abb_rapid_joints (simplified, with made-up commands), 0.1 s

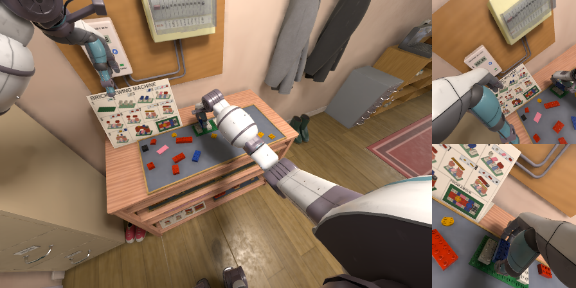R joints 48 18 -24 83 19 -70 16, 835 -177 844, 1 1 -100, 100 9 1, 57, tips 22 20 153, 34 97 154, 9 97 154. L joints 87 39 -49 115 52 -105 55, 688 129 1249, 0 0 -100, -100 0 0, 119, tips 22 14 152, 30 -130 154, 6 -130 154. Torso joints 527. Camera 150 -25 1496, 59 -21 -78, -33 -94 0
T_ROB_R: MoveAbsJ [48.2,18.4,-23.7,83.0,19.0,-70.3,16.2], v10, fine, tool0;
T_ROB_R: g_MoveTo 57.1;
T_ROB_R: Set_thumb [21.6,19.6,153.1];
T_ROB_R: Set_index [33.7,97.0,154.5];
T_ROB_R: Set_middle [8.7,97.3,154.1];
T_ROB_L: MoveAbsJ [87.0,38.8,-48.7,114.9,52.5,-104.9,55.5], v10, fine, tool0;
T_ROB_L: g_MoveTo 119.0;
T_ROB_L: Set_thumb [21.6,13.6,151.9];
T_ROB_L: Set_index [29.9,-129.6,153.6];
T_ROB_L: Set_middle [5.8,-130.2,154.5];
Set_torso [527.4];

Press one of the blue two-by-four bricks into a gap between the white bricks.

T_ROB_R: MoveAbsJ [48.2,18.3,-23.7,82.9,19.0,-70.3,16.1], v10, fine, tool0;
T_ROB_R: g_MoveTo 42.2;
T_ROB_R: Set_thumb [24.6,57.0,144.0];
T_ROB_R: Set_index [32.5,78.2,151.5];
T_ROB_R: Set_middle [8.0,78.5,149.1];
